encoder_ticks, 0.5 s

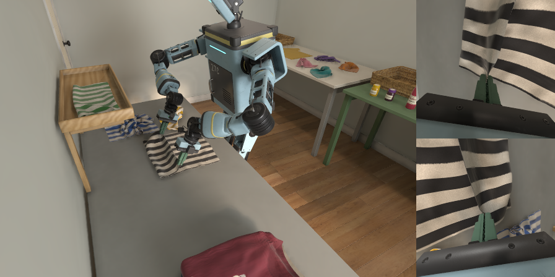R joints 84 18 -114 104 40 -70 13, 427 -49 852, 45 1 -89, 89 1 45, 1. L joints 72 55 -99 115 35 -60 -12, 432 259 853, 45 -1 -89, -89 -1 -45, 2. Torso joints 515. Base. Camera 715 1145 1611, -36 -75 -56, -90 44 0
3006,2258,756,3230,2508,1251,2191,1,2872,2676,917,3353,2441,1363,1913,2,515,0,0,2048

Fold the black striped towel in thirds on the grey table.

2987,2257,744,3262,2481,1228,2225,24,2847,2692,909,3385,2412,1355,1936,24,514,0,0,2048
